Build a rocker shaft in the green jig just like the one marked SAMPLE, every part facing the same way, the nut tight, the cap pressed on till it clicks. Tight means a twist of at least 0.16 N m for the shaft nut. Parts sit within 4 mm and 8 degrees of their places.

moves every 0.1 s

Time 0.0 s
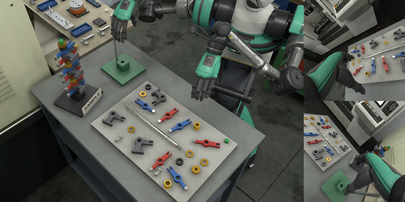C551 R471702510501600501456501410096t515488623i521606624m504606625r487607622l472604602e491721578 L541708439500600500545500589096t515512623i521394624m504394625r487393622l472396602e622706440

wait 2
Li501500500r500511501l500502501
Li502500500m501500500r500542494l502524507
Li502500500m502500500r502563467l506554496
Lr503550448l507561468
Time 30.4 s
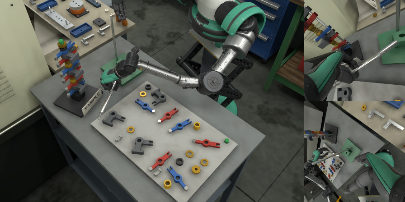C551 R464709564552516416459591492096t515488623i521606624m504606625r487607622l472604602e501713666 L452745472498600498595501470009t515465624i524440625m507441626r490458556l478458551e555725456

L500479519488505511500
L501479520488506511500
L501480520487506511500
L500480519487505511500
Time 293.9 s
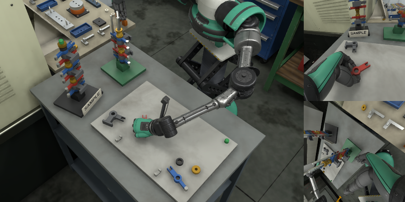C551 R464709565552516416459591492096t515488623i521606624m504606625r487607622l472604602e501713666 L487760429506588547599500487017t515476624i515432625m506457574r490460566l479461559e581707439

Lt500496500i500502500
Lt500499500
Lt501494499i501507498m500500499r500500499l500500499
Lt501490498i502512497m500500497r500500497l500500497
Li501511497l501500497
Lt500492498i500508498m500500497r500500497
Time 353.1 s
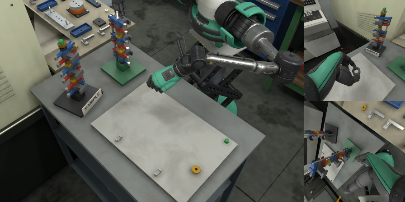C551 R464709565552516416459591492096t515488623i521606624m504606625r487607622l472604602e501712666 L498708446477589540587500549014t515473624i515434626m507455563r490457556l478458551e613686440

L482468544501503500500
L482469544500503500500e477476502
L482468544500503500500t501490498i501510497e476474504
L482468544t501492498i501508498e474474506
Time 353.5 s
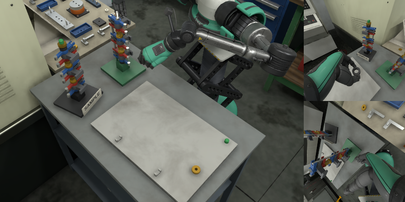C551 R464709565552516416459591492096t515488623i521606624m504606625r487607622l472604602e501712666 L491695464479588542589499545014t515473624i515434626m507455563r490457556l478458551e604677441

L482468544501502500500t501495499i501506499m500501501r500500501l500500501e473474508
L482468544500503501500m500501502r500500502l501501502e472474510
L481469544500503501500i500506499e471474513
L479473544500502501500m500500502l501501502e470475515
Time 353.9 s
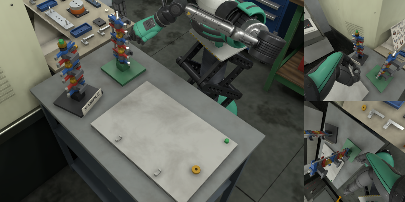C551 R464709565552516416459591492096t515488623i521606624m504606625r487607622l472604602e501712666 L483681483481588542591500542014t516474624i515433626m507456565r490458558l479459552e592665445

L477478543501502500500r500501501e468478517
L474482542e467479519
L472490540500501500500e467482521
L470496538e467485522
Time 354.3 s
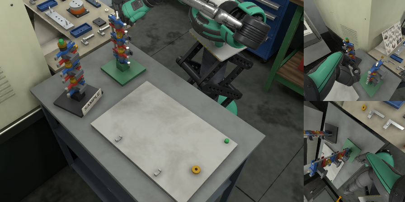C551 R464709565552516416459591492096t515488623i521606624m504606625r487607622l472604602e501712666 L474675498482588543592499540014t516474624i515433626m507456566r490458559l479459554e578657453

L471501534t500493499i501508498e469490521
L475502528t500492498i502509497r500499499l500500499e474493519
L481503520t500491498i502510497m500500499r500499498l500499499
L490502511m500500498l500499498
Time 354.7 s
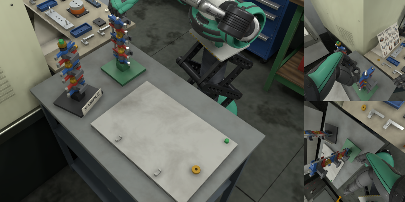C551 R464709565552516416459591492096t515488623i521606624m504606625r487607622l472604602e501712666 L461675512482589543592499540014t516474624i515434625m507456566r490458558l479459553e566653461

Lt500494499i500505499
Lm499500500r500500501l500500501
L501499499m500500502
Lm500500502l500501502
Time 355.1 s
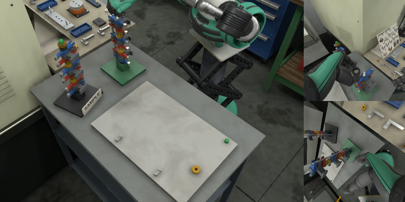C551 R464709565552516416459591492096t515488623i521606624m504606625r487607622l472604602e501712666 L461675513482588543592499540014t515474624i515433625m507456565r490458558l478459553e565653462

Lm500500502r500501501
hold
hold
L499500508
L498501515
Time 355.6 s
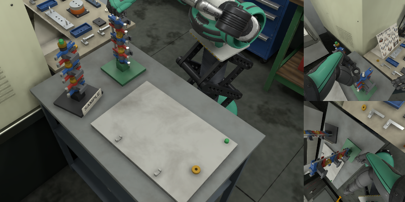C551 R464709564552516416459591492096t515488623i521606624m504606625r487607622l472604602e501712666 L460676515482588543592499540014t515474625i515433625m506456566r490459559l478460554e565653462

L497502519t501495499i501505499m500500501r500500501
L498502517499500499500l501500501
L499505511
L500509504t500495499m500500501
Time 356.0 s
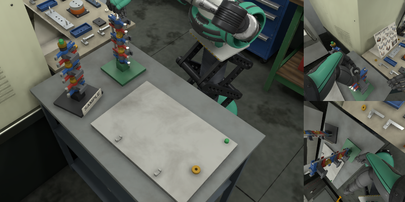C551 R464709565552516416459591492096t515488623i521606624m504606625r487607622l472604602e501712666 L460677521483589542592499540014t516474625i515433625m506456567r490459560l479460555e562652465

L500514500
L501515499e502501497
L501517499e502501497
L500516500e502502497
